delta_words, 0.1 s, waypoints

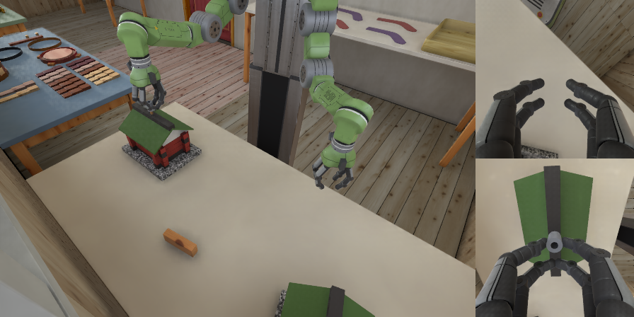R -299 522 803, 0 100 -1, 65 1 76, 16, tips 18 -16 146, 18 16 146, -18 7 142, -18 -6 142. L 293 645 558, 0 100 0, 100 0 -3, 33, tips 19 25 146, 18 -24 147, -18 -25 147, -18 25 146. Base. Camera 756, 0 70 72, 100 0 0

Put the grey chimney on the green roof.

R down 8 tipaway 1 close 14t500512495i500484493m500495498r500505498 L right 0 close 1t500500500i500500500m500500500r500499500 B500500500
